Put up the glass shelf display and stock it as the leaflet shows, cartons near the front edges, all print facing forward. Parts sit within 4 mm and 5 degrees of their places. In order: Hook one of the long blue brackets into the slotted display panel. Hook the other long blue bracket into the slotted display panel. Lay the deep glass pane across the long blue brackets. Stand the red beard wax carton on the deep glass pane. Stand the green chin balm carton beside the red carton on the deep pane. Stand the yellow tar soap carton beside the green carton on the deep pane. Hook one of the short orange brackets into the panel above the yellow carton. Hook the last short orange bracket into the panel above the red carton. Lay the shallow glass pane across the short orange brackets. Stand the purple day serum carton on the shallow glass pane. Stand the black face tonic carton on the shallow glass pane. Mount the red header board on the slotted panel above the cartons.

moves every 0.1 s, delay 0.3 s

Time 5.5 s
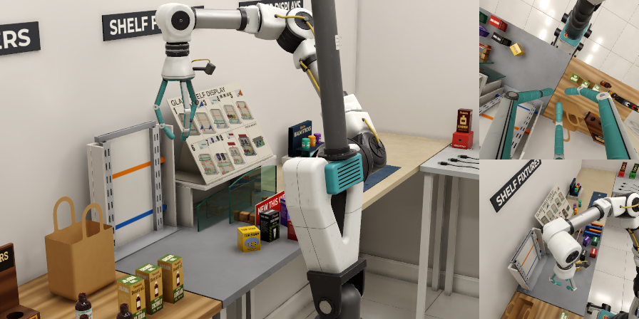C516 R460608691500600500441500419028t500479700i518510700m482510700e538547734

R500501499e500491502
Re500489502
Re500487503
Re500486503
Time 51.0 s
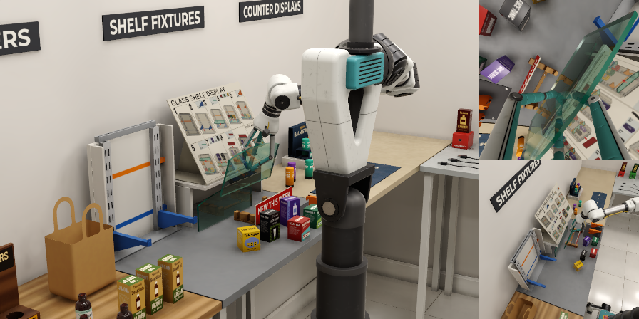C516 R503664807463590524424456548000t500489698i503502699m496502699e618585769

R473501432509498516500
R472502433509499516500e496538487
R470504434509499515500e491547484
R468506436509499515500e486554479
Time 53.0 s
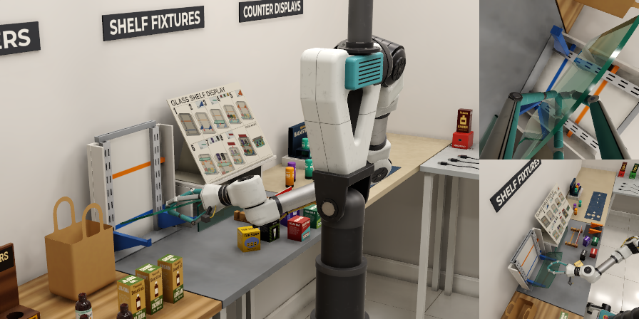C516 R443677749418532547473405516000t500489698i502501699m495501698e588641736

hold
R499500499502499498500
R496503501505498497500
R493506502507498495500
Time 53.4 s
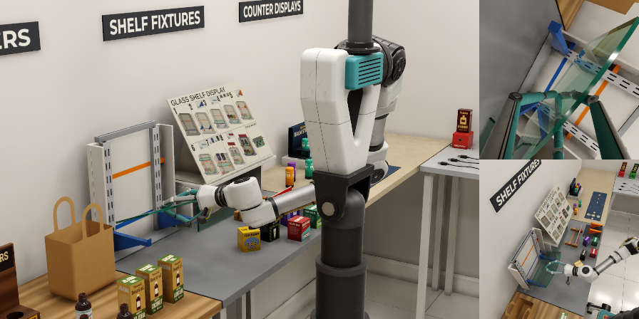C516 R442677750418531548474405516000t500489698i502501699m495501698e587641736

R491508504508498495500
R490507505506498496500
R491507506504499497500
R494504506
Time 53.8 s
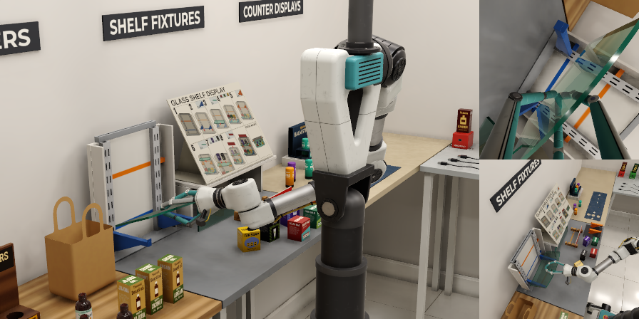C516 R440680751418531548469405509000t500489698i502501698m495501698e585641736

R496501505
R495500504501501500500
R492500503500502500500
R488501503500503500500e485502497
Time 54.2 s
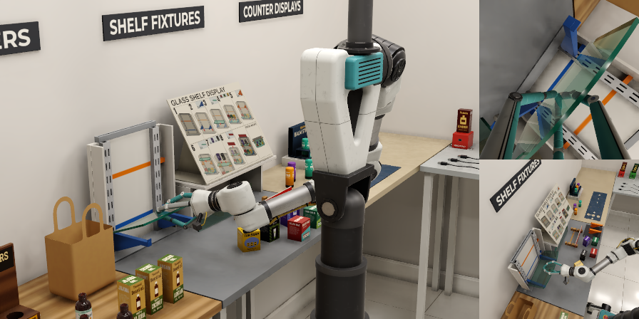C516 R437682754418532548467406506000t500489698i502501698m495501698e582641736

R486502504500503500500e483501497
R488504504e485501497
R491505503e489501497
R496507501500501500500e494501497
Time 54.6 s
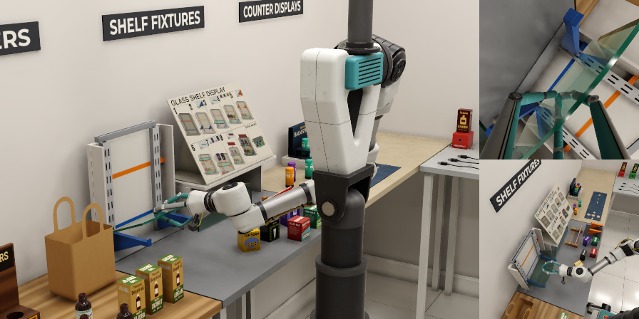C516 R434683755420532551467406507000t500489698i502501698m495501698e578642735

R500508499e496502497
R502509497e498502497
R502510497e499502497
R502510498e499501498
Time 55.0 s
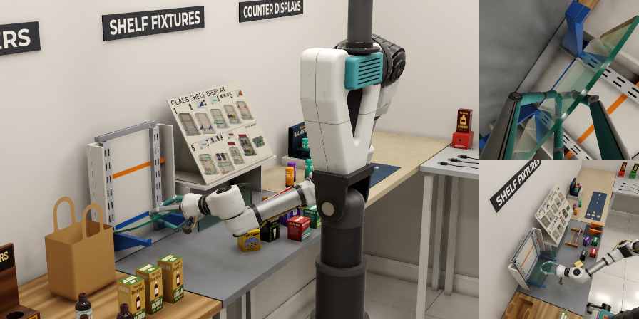C516 R431686757420532552467406507000t500488698i502501698m495501698e575643733

R502509498
R500507499
R499506500t500534484
hold
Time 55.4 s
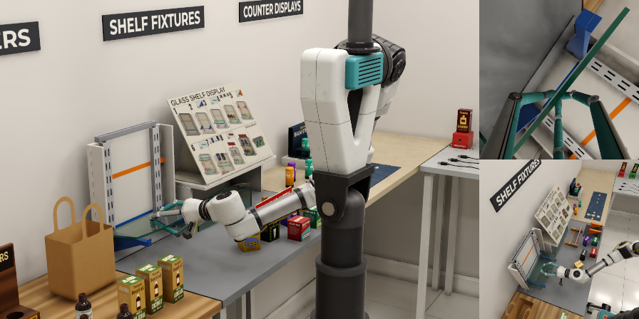C516 R432690756420531552468406507001t500487699i501502698m495501698e575643732

Ri463477475
hold
hold
hold
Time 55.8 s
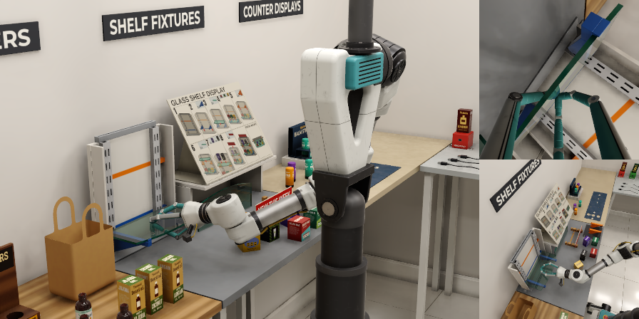C516 R431691756420531552468406507001t500487699i501502698m495501698e574643732

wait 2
R500501499500500499500t500518493i480488490m521489490
Rt500499500i500500501m500500501
Ri501500500m499500500
Rt500498500i501500500m499500500
Rt500498500i501500499m500500499
Rt500497500i502500499m499500499
Rt500492500i512505500m491505500
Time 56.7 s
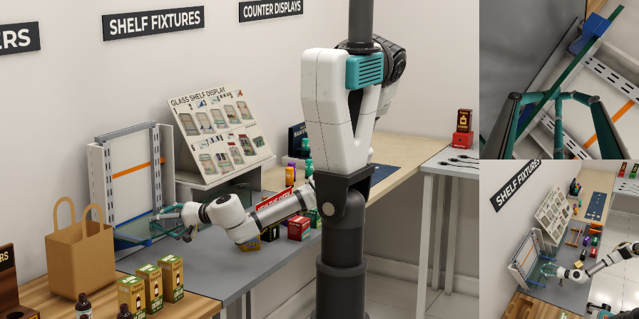C516 R431691757420531552468406506006t500486699i503504699m492503700e574643731

Rt500491500i516506501m488508500
Rt500495500i515506501m489507500
Rt500500501i507503500m495504500
Rt500502500i501501500m499501500
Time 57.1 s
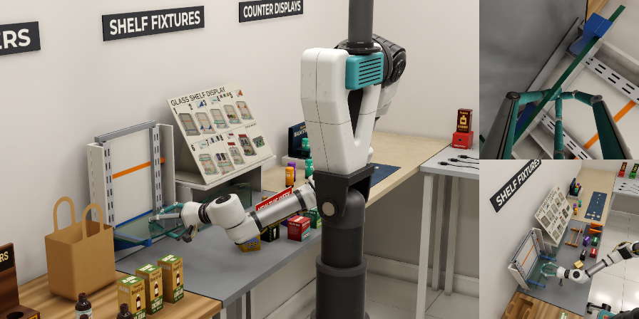C516 R431692756420531552467406507019t500479699i510507698m487506699e574643731

hold
hold
R507498494
R516498489
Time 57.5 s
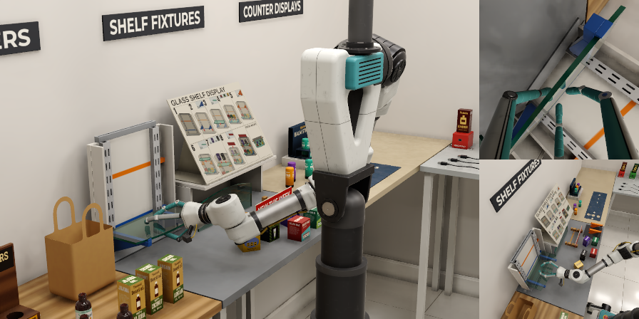C516 R431692756420531552467406507032t500478699i519512699m480511699e574643731

R528499481
R537498475e533502499
R543499471e537501499
R545497470e539499499
R547490476e541496502
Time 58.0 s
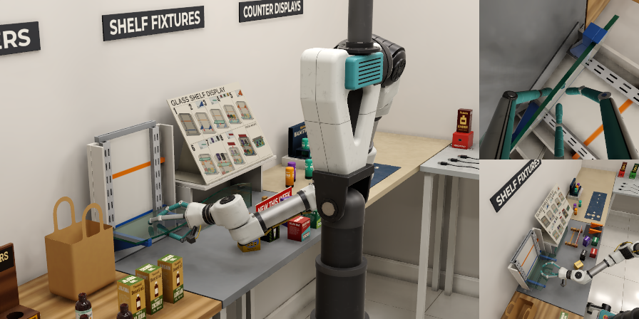C516 R437692753420532552467406507032t500478699i519512699m480511699e581644731

R548481483e543491507
R549470496501499499500e547481518
R549464506502497497500t500496500i503501500m497502500e549470528
R548468514504493492500t500491500i508504500m493504500
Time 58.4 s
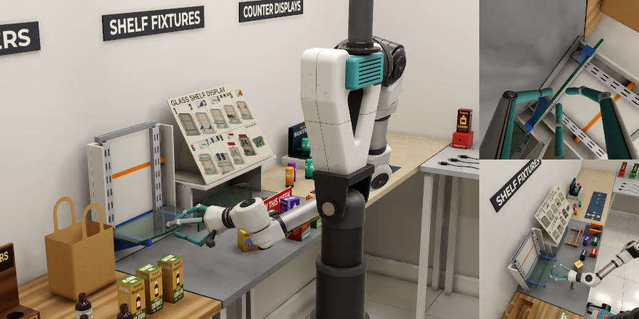C516 R452690744420532552467406507032t500478699i519512699m480511699e594643732

R546478516506488488500t500486500i513507500m488507500
R543487516507485485500t500484500i515509500m486508500
R541492515507484484500t500487500i512507500m488507500
R540494514507484484500
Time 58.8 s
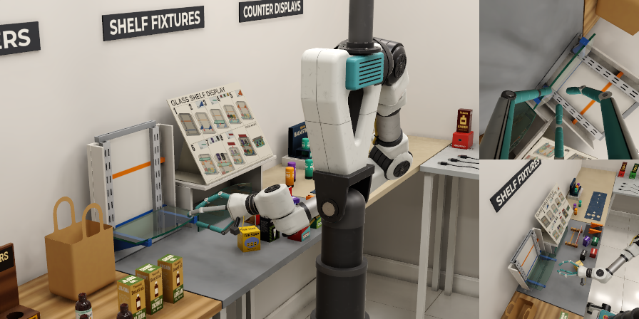C516 R469680746420535549461408503044t500471699i524514699m475514699e610632742

R539495515507484484500
R539495515507484484500
R539495515506484483500
R539495514506484483500
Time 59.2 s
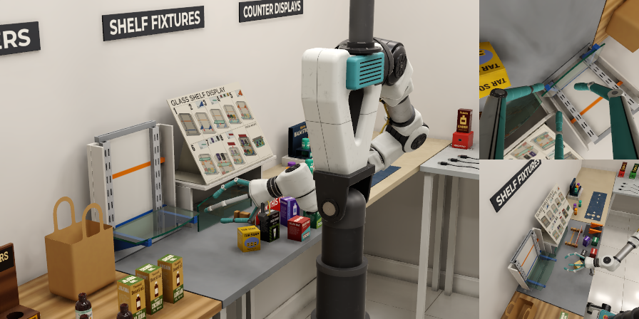C516 R482679751419546537446417487075t500456699i538522699m462522699e621614754

R539494514507484483500
R539494514507484484500
R539494514507484484500
R538495514506484484500
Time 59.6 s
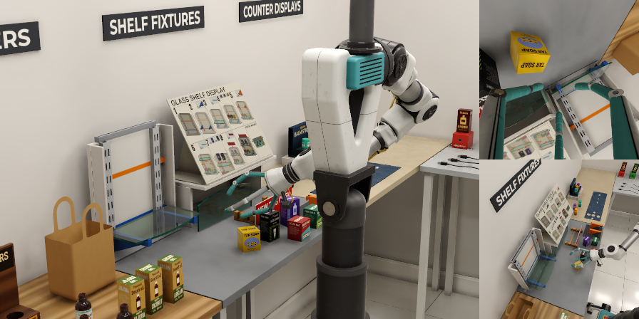C516 R496678756423559526436430470076t500456699i538522699m462522699e628594761

R538495514507484483500
R538495514507484483500
R538495514507484483500
R538495514507484483500
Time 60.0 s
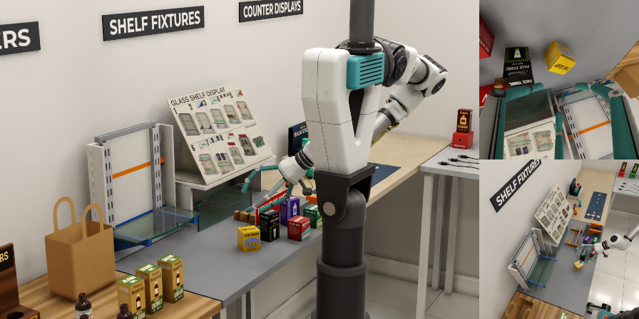C516 R509678761431570518431445453076t500456699i538522699m462522699e633577763

R537495514507484483500
R537495513507484483500
R537497512507484483500
R537501511507484483500
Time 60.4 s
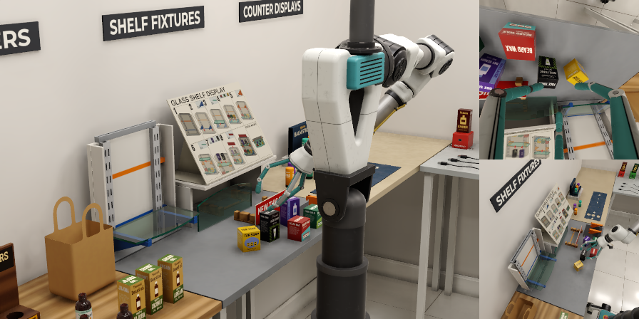C516 R523677766443581513433463436076t500456699i538522699m462522699e637564762

R535507511506485484500
R528520508505488487500
R519531506503492491500
R510534502
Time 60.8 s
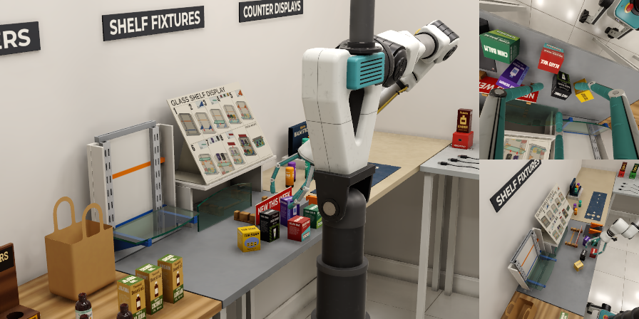C516 R536678770457590510440481422076t500456699i538522699m462522699e638556761

R505529501501498498500
R502518499
hold
hold
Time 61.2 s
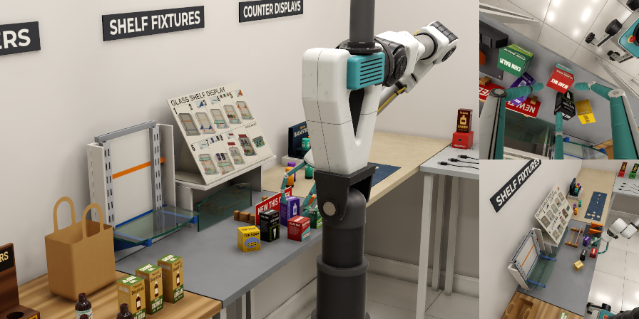C516 R543688772466593510446489417076t500456699i538522699m462522699e637562762

R500499498
hold
hold
R501503498501501500500
